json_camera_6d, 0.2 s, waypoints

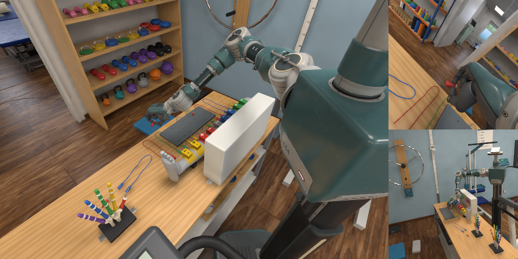R -200 -30 969, -25 66 71, -90 -43 9, 2, tips 18 34 106, 19 58 108, 6 44 65, -10 41 58, -22 41 52. Base. Camera 1577, -1 -73 -68
{"arm": {"position": [-0.200, -0.030, 0.969], "rotation": [-0.367, 0.617, -0.697, -0.897, -0.434, 0.087], "gripper": 0.002, "thumb": [0.018, 0.034, 0.106], "index": [0.019, 0.058, 0.108], "middle": [0.006, 0.044, 0.065], "ring": [-0.010, 0.041, 0.058], "little": [-0.022, 0.041, 0.052]}, "base": [0.000, 0.000, 0.000]}

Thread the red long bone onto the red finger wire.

{"arm": {"position": [-0.207, -0.042, 0.935], "rotation": [-0.363, 0.648, -0.670, -0.892, -0.449, 0.049], "gripper": 0.000, "thumb": [0.018, 0.037, 0.104], "index": [0.019, 0.054, 0.106], "middle": [0.006, 0.044, 0.065], "ring": [-0.010, 0.042, 0.058], "little": [-0.021, 0.040, 0.053]}, "base": [0.000, 0.000, 0.000]}
